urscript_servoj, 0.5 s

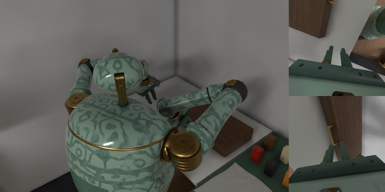R joints 113 15 -112 130 101 -118 88, 429 -85 123, 60 -23 -76, 71 -28 64, 22. L joints 105 44 -86 123 118 -100 4, 442 129 180, 21 -15 -97, -93 28 -25, 25. Torso joints 299. Base. Camera -436 -487 923, 66 50 -56, 56 -82 -7
servoj([1.9788, 0.2531, -1.9570, 2.2610, 1.7669, -2.0656, 1.5369]) # right
rq_move(205) # right
servoj([1.8352, 0.7691, -1.5096, 2.1545, 2.0669, -1.7520, 0.0641]) # left
rq_move(198) # left
set_torso([0.299])
set_base([0.000, 0.000, 0.0000])

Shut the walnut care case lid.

servoj([2.0498, 0.3644, -1.8300, 2.2747, 1.9296, -1.9940, 1.3617]) # right
rq_move(163) # right
set_base([0.000, 0.000, 0.0003])
